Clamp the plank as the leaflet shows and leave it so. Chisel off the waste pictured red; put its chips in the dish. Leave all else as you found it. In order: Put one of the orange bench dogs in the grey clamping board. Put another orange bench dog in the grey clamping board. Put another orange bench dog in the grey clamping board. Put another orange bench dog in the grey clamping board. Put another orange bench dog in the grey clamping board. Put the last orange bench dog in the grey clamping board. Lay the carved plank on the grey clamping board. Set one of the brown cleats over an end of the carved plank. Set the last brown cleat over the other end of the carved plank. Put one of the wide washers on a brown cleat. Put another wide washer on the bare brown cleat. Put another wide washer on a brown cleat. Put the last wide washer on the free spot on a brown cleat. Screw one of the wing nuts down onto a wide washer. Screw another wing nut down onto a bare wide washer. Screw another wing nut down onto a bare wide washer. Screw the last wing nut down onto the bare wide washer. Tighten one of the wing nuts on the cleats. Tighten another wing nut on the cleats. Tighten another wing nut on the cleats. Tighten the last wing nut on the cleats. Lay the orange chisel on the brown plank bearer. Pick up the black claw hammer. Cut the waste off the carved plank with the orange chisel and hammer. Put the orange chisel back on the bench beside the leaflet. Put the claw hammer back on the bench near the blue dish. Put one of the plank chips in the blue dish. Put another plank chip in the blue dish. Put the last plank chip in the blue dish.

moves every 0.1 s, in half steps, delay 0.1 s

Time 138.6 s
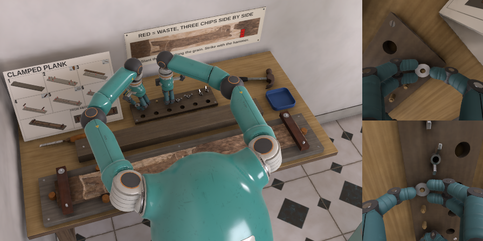C550 R479847568500600500530500405015t500482630i512513632m488513632e544790531 L447846559500600500416500554015t500519630i512487631m488486631e417790491

Rt500502498i500498498m500498498 Lt500498499i500500499m500500499
Rt500503497 Lt500495498i500500499m500501499
R500500500t500505497i500496498m500496498 L500500500t500495499i500500499
R500494500t500505498 L500492500t500497500
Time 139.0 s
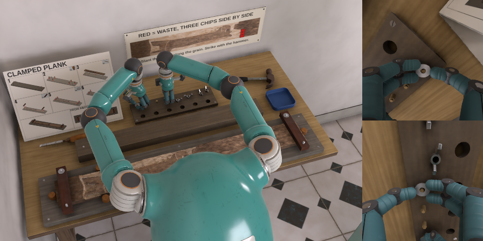C550 R479847568500600500530500405014t500482630i512512631m488512631e544790531 L447846559500600500416500554013t500518629i512489630m488487630e417790491

R500486500 L500486500m500503500
R500478500 L500480500m500502500
R500474500 L500476500t500499499
R500468500 L500468500m500502499
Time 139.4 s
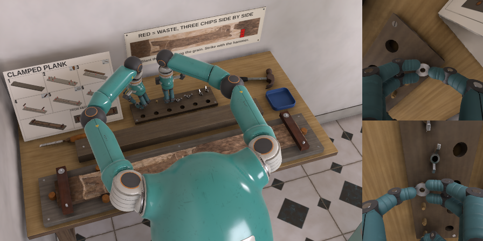C550 R479844568500600500530500405013t500482630i512512631m488512631e544788531 L447843559500600500416500554012t500517630i512489630m488488630e417788491

R500466500t500504498i500498499m500497499 L500466500t500498499
R501478498 L500478500
hold
hold
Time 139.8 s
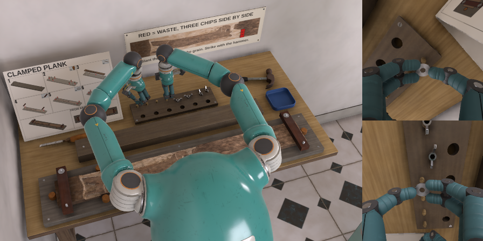C550 R479838567500600500530500405013t500482630i512512631m488512631e544786531 L448837559500600500416500554012t500517629i512489630m488488630e417786491

hold
R500484500 L500476500
R500466500 L500450500
R500446500 L502424497
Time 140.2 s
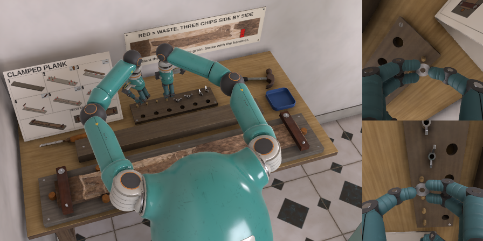C550 R479835568500600500530500405013t500482630i512512631m488512631e543784531 L448832559500600500416500554012t500517630i512489630m488488630e418783491

R500436500 L505416486
R498432499 L511428462
R498440499 L518454437
R498452499 L518478437
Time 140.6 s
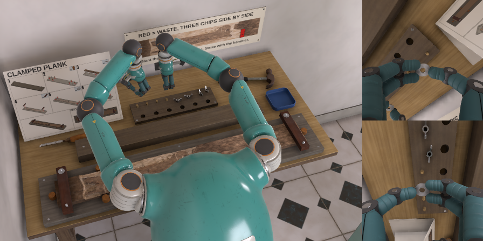C550 R479821568500600500530500405013t500482630i512512631m488512631e541777530 L450817551500600500416500554012t500517630i512489630m488488630e414776488

R500466500 L515494452i500501499
R500484500 L508500474
R500494500
hold
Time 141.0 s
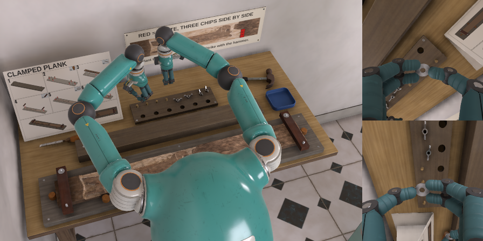C550 R478816568500600500530500405013t500482630i512512631m488512631e540775529 L452816545500600500416500554012t500517630i512489630m488488630e409776485

Li500501500
B499500500
B490497500
B476494501
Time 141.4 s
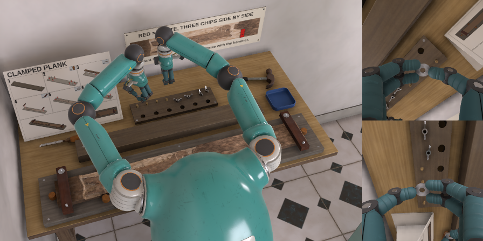C550 R479817567500600499530499405013t500482630i512512631m488512631e541775528 L452817544500600499416501554012t500517630i512489630m488488630e410776484

B463491502
B458490502
B465491502
B480495501
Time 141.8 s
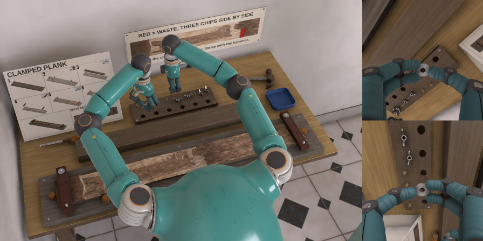C550 R487816551500600500531500405013t500482630i512512631m488512631e549775514 L461816528500600500415500553012t500517630i512489630m488488630e419776469

hold
hold
hold
hold
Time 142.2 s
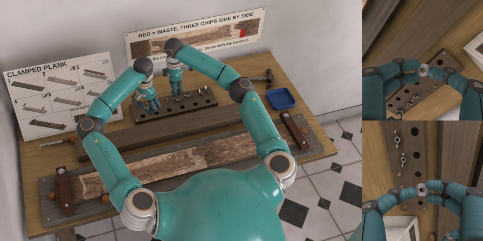C550 R487817551500600500530500405013t500482630i512512631m488512631e549775513 L461817528500600500415500553012t500517630i512489630m488488630e419776468

hold
Rt500504497i500498500
hold
hold
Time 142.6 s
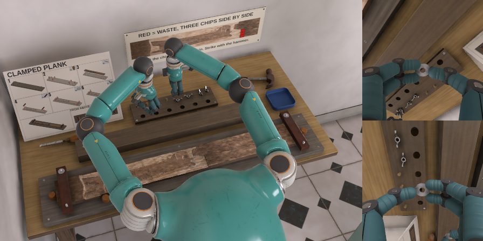C550 R487816551500600500530500405013t500482630i512512631m488512631e549775513 L461817528500600500415500553012t500517630i512489630m488488630e419776468

R504500498 L498500496
R523500491500502500500 L490500483
R547500481500504500500 L476500467
R571500471500504500500 L464500449
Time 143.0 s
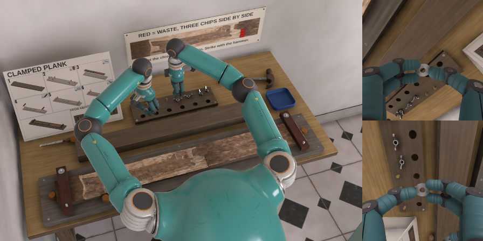C550 R492816549500600500529500404013t500482630i512512632m488512631e557776515 L459817524500600500415500553012t500517630i512489630m488488630e415776466

R588500463500506500500e615494515 L456498434
R597500460500508500500e620486504 L450498425
R599500458497508501500t500505498i500497499e617490495 L448498424
R600502456497508501500e612498489 L448502424t500497499i500503499m500503499
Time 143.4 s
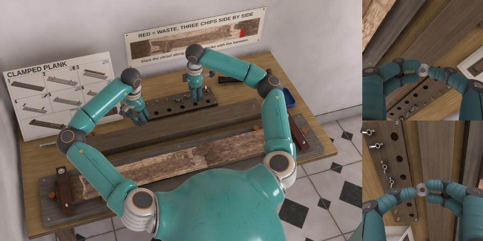C550 R513817540500600501524501403013t500482630i512512632m488512631e582774516 L448817509500600500415500553012t500517630i512489630m488488630e402776453

R600500456498506499500t500505497e603504483 L448498424i500503498m500504499
R599500458498506499500e603498473 L448498424t500496498
R600502459498508499500 L448500424t500496498
R600498459498508499500 L448500424
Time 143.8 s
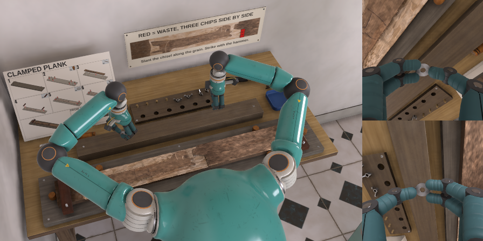C550 R535817531500600501519501402013t500482630i512512632m488512631e605774511 L437817492500600500415500553011t500517630i512489630m488488631e391775435

R599498458497506501500 L450498425
R599500458497506501500 L448500424
R599500458500508500500 L448500424
R600500456500508500500 L448500424
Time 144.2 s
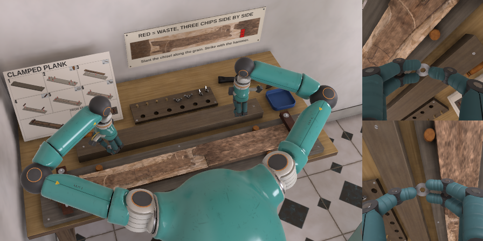C550 R556816522499600501514501401013t500482630i512512632m488512631e626772498 L425816476500600501415500553011t500517630i512489630m488488631e385772414

R600500456498506499500 L449498422
R599500458498506499500 L449498422
R597500460498508499500 L448500424
R601498458500508500500 L446500422
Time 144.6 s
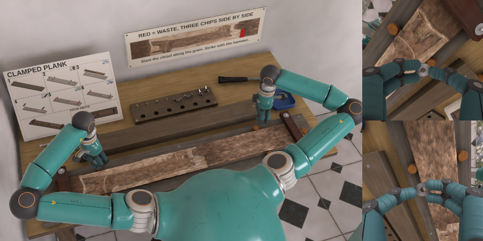C550 R577817513500600500508500400013t500482630i512512632m488512631e642767476 L414816459500600501415500553011t500517630i512489630m488488631e387766389

R601500458500506500500 L448500424497502501500
R600504456498506499500e533478377 L448506424e538482405
R596510459498508499500e523488385 L450514427e541488412
R591526462500506500500 L454526432e542490424
